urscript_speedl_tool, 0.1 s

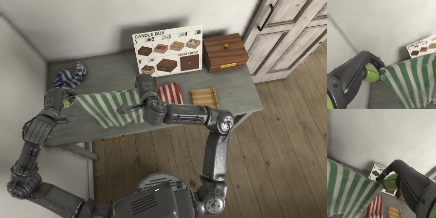R -112 749 392, -27 89 36, -7 -39 92, 0, tips 12 41 125, 24 47 124, 9 54 125, -10 43 56, -22 42 51. L -371 747 345, 17 89 43, 24 38 -89, 0, tips 16 -43 122, 24 -55 124, 6 -53 123, -10 -43 56, -22 -42 51. Base. Camera 2052, -2 93 36, 100 2 0

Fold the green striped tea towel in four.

speedl(in_tool([-0.040, 0.019, 0.091, 0.00, 0.00, 0.00]), a=5) # right
rq_move(255) # right
set_thumb([0.000, 0.000, 0.000]) # right
set_index([0.000, 0.000, 0.000]) # right
set_middle([0.000, 0.000, 0.000]) # right
set_ring([0.000, 0.000, 0.000]) # right
set_little([0.000, 0.000, 0.000]) # right
speedl(in_tool([-0.013, -0.009, 0.103, -0.03, -0.13, 0.01]), a=5) # left
rq_move(255) # left
set_thumb([0.000, 0.000, 0.000]) # left
set_index([0.000, 0.000, 0.000]) # left
set_middle([0.000, 0.000, 0.000]) # left
set_ring([0.000, 0.000, 0.000]) # left
set_little([0.000, 0.000, 0.000]) # left
set_base([0.000, 0.000, 0.00])
